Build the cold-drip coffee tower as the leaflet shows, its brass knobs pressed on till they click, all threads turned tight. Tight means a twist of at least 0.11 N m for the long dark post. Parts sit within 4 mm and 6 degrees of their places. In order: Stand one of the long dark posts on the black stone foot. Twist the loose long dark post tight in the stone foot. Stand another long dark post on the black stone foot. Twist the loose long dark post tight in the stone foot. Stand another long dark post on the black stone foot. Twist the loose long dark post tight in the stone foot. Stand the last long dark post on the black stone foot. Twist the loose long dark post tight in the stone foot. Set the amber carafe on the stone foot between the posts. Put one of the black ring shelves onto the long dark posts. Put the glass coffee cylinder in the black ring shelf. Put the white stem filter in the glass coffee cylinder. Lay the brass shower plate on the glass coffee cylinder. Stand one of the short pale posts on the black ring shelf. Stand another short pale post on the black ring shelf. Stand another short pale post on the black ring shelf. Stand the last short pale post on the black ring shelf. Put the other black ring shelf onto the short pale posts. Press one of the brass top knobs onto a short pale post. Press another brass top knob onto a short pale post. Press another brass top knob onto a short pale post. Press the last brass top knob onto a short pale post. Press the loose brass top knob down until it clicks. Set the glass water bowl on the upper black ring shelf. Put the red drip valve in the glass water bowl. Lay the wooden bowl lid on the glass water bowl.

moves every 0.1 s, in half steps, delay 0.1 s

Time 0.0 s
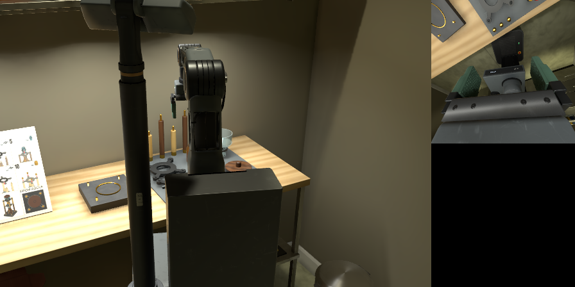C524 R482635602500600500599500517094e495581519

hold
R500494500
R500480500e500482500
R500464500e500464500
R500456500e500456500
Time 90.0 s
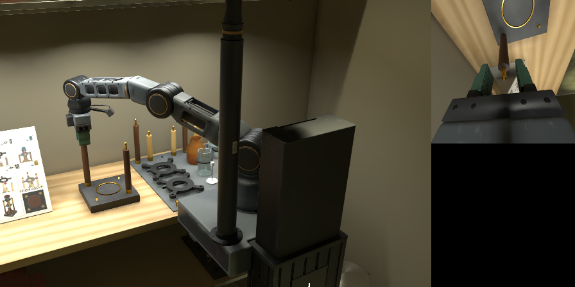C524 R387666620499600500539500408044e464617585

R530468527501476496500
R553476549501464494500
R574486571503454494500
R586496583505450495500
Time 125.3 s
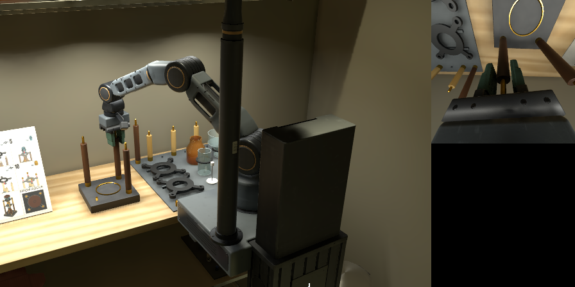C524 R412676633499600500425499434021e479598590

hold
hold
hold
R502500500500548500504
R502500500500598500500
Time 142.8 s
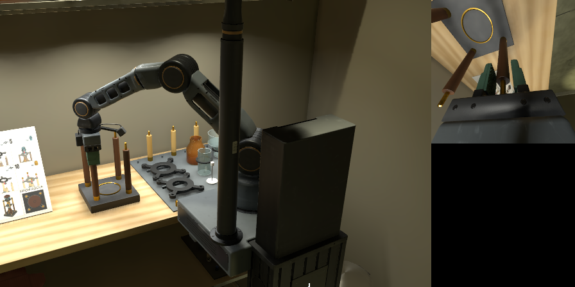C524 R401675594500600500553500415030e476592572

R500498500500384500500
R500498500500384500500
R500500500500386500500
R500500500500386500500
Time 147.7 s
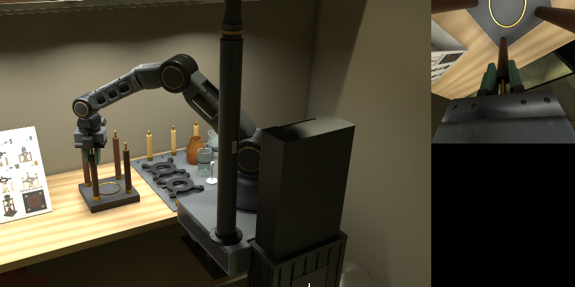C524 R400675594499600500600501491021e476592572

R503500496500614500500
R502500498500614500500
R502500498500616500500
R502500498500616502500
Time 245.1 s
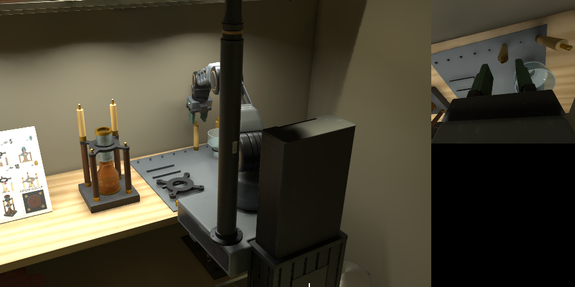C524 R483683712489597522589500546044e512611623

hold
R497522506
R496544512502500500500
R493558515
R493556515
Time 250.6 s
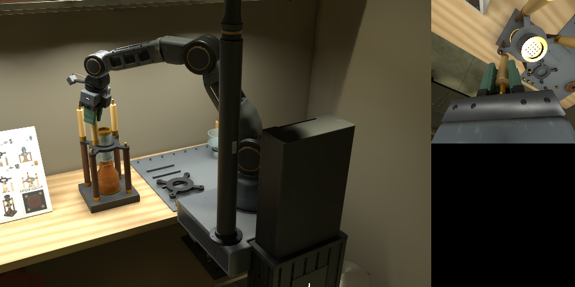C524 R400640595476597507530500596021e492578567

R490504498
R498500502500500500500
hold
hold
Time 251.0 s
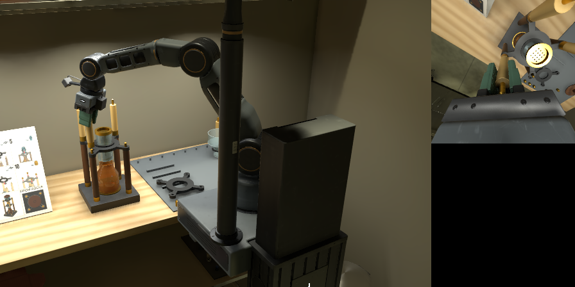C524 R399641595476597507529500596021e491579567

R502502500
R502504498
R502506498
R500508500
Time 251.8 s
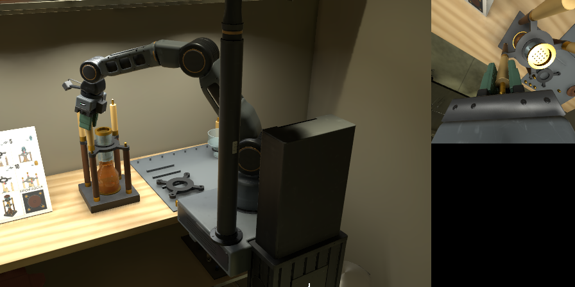C524 R399644594476597507529500596021e491579567

R500512502
R502510502
R502510502
R500510500
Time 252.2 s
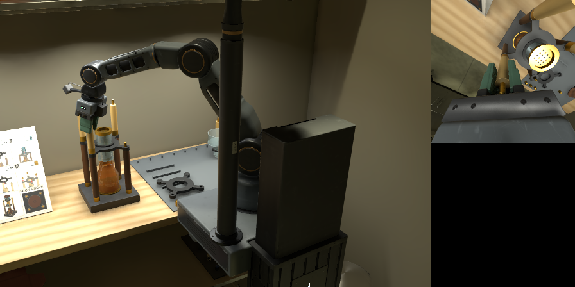C524 R399646595476597507529500596021e490579568

R500514500
R500516502
R498500502
hold
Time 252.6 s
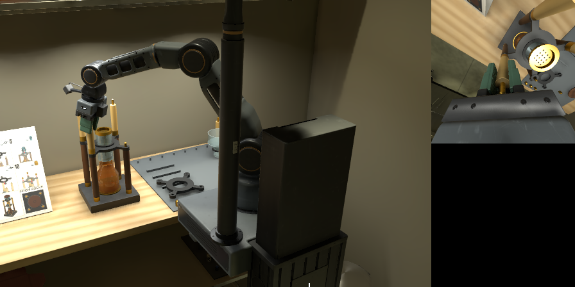C524 R399646595476597507529500596021e490580568

hold
hold
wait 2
R502500502500500500515
hold
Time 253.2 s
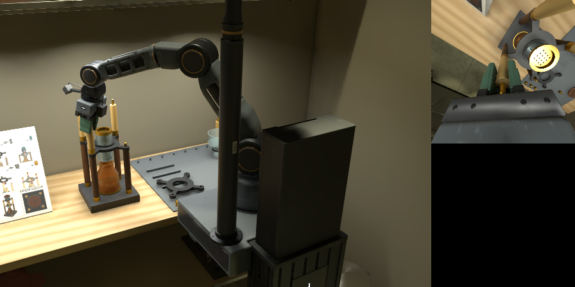C524 R399646595476597507529500596021e490580568

hold
hold
R500500500
hold
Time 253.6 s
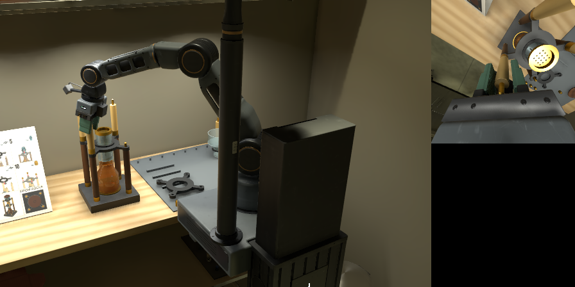C524 R399646595476597507529500596036e490580568

R500494498
R507470497
R515444496
R517432495
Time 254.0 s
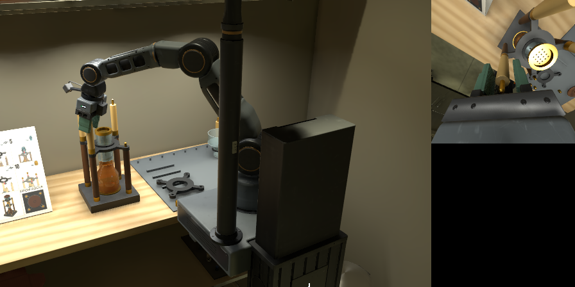C524 R400642594476597507529500596036e493578567

R517432497500502500500
R523442506502506500500
R535454522502510502500
R553474549500514502500
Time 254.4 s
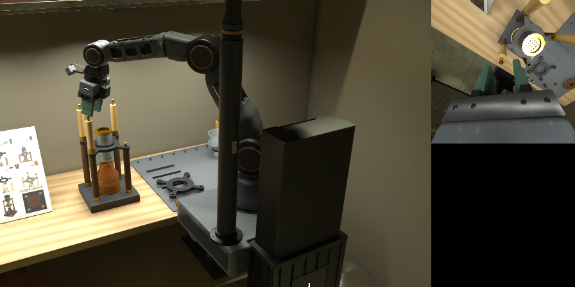C524 R405628595476597508532500595036e499574566

R567498574500516502508
R573520589502516502500
R574534593502516502500
R574542593502516502500
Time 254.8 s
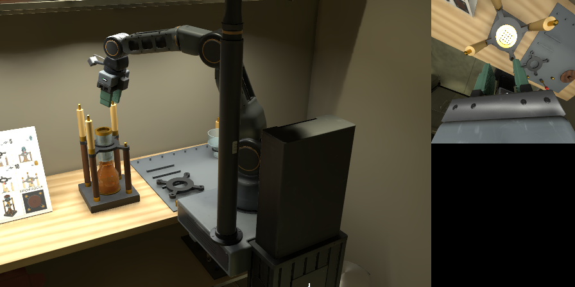C524 R418628609475596511542500591036e506572567

R574546595502516502500
R574546595502516502500
R572546593502516502500
R572546593504514503500
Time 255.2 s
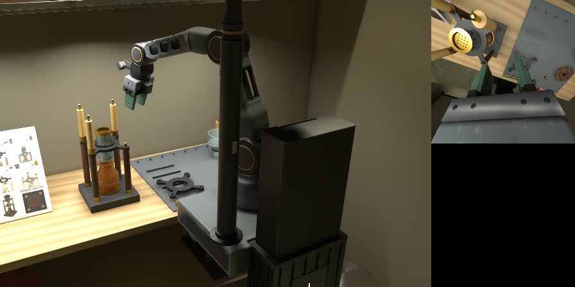C524 R436639633475596515554501584044e511571573

R572546595504514501500
R574546595502516500500
R574546595502516502500
R572546595504514503500
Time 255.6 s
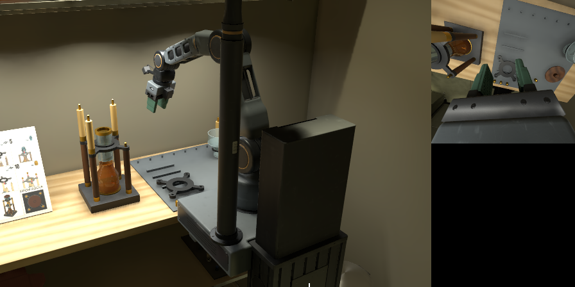C524 R452649654475595519563501578044e512574582

R572546595504514501500
R572544595502516500500
R574544595502516502500
R574546593504516503500
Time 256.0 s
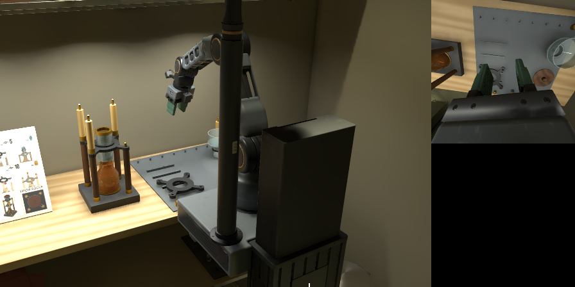C524 R468659676476594524572501570044e514580595

R574544593504514501500
R572544595504514501500
R574544595502516502500
R576544595502516502500
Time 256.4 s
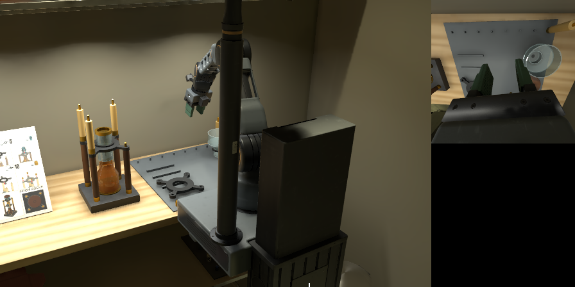C524 R484669696478593528579500561044e517590610

R574544595504514501500
R572542593504514501500
R567540586504514501500
R552532567504512501500
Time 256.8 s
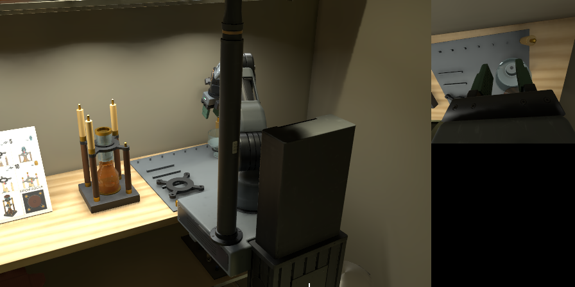C524 R501678717480593532585501552044e523607623

R533520544502508500500
R515508521
R503504507
hold
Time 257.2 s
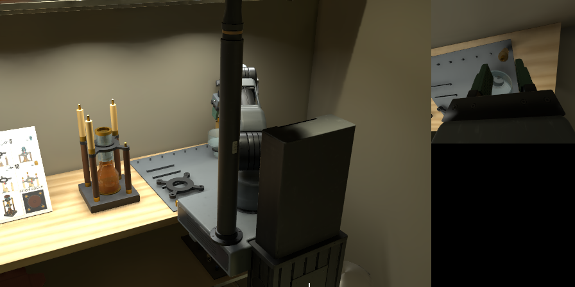C524 R508682725481592533588501548044e525614627

hold
hold
R498502502
R495522507
R492544515
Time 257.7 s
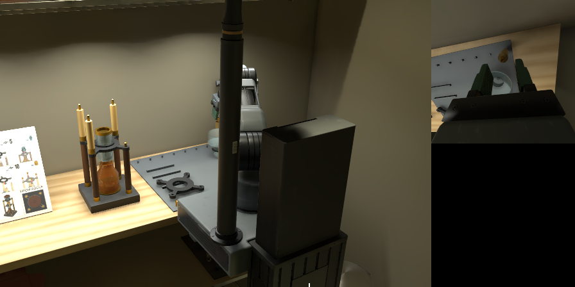C524 R507683726481592534588500548044e524616628

R491556521
R488558522
R491546517
R494532511502500500460
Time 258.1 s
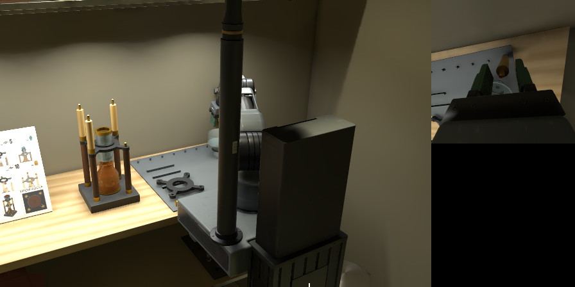C524 R505695730482593533588500548044e523630632

R497514506502500500460
R498504502500500500460
hold
R500500500500502500461
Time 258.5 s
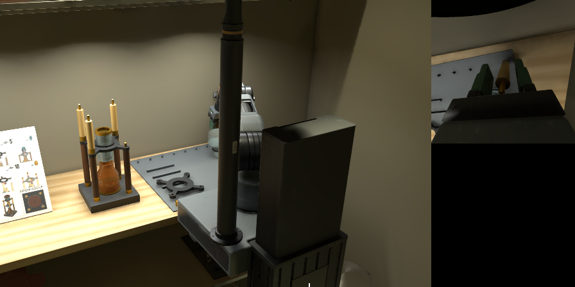C524 R504698731481592534588500548039e523632632

hold
R500500500500500500500
hold
hold
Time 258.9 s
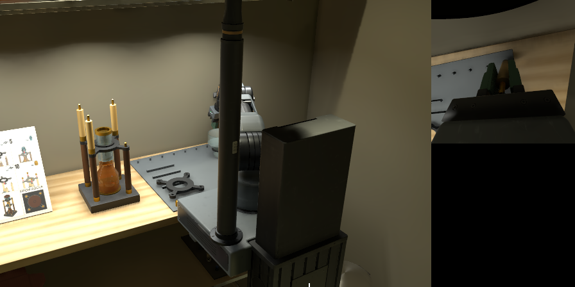C524 R504698731482592534588500547021e523632632

hold
R502472500
R502442500
R502424500
R500422498
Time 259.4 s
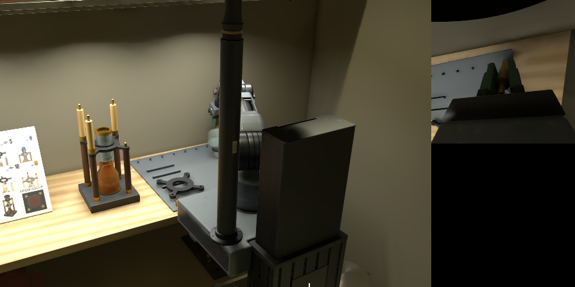C524 R505690731482592534588500547021e523627631

R493432491500498500500
R485444477500494500500
R469444454500490500500
R452438431500488500500
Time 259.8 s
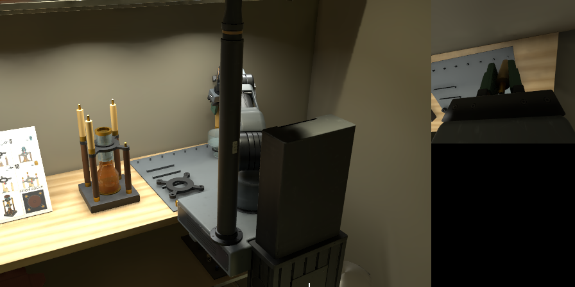C524 R502676728481592533587500550021e522613626

R443436414500486500500
R442440409498486500500
R440444409498486500500
R438446409498486500500
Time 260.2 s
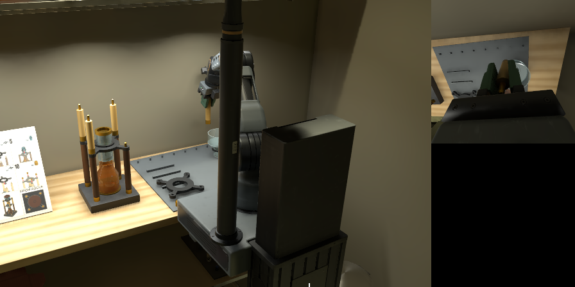C524 R492663711478592532582500557021e519596615

R438444409498486500500
R439444411500488500500
R439446411500488500500
R438446409498486500500
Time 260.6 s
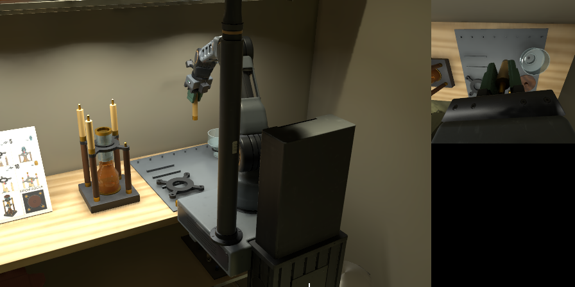C524 R478651691475592530576500565021e517582599

R438446409498486502500
R438446411498486502500
R436452409498486500500
R434460406500486500500
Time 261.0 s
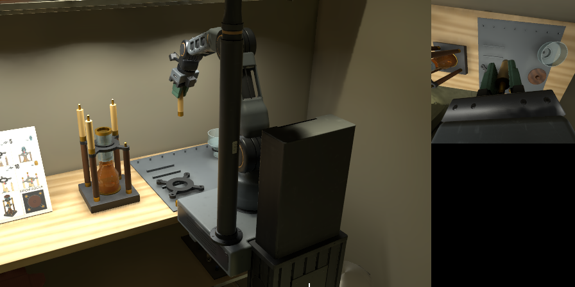C524 R465639670471592526569500573021e517574584

R433470402500486500500
R431480400498486500500
R429494399498486500500
R429504401500486500500
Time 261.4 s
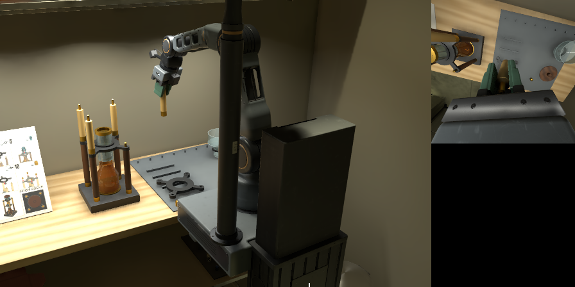C524 R449632645469592523559500580021e518569570

R431514402500486500500
R431522402498486502500
R433526404498486502500
R437524411500488500500
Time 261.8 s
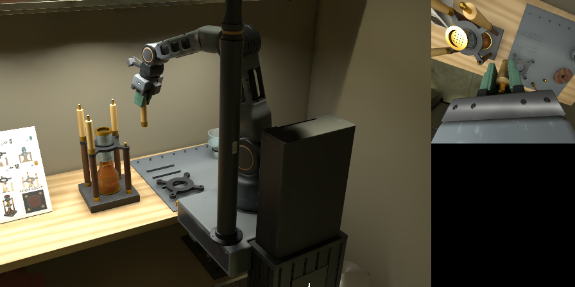C524 R434636623466592519551500586021e517569565

R451520429500490500500
R465514452500492500500
R481508477
hold
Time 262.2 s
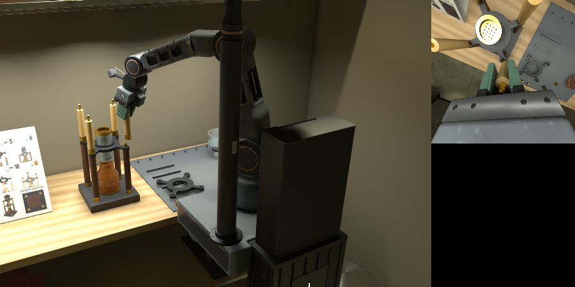C524 R425640609466592518545500589021e514569564

hold
hold
R500500502
R495504503
R495508503
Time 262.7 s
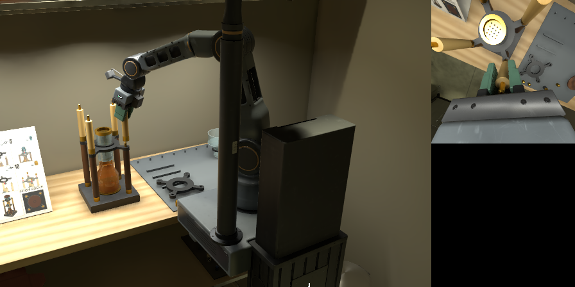C524 R424640609466592517545500589021e513569564

R498510502
R500510500
R500510500
R500512500
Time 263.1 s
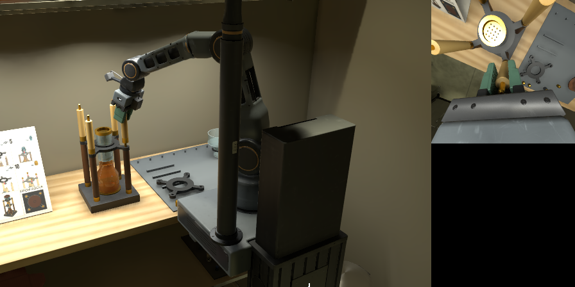C524 R424643609466592517545500589021e512570565

R500512500
R500510500
R502510500
R500510500
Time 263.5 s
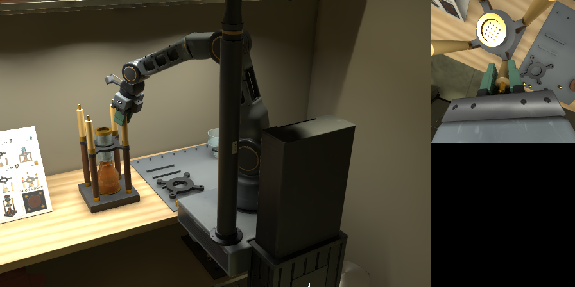C524 R423645609466592517545500589021e512570565

R500510500
R500512500
R500514500
R500500500500500500500
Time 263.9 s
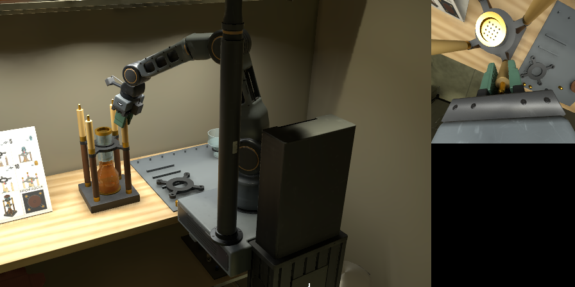C524 R424646609465592518545500589021e511570565

hold
hold
hold
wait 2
R500500500498500500515
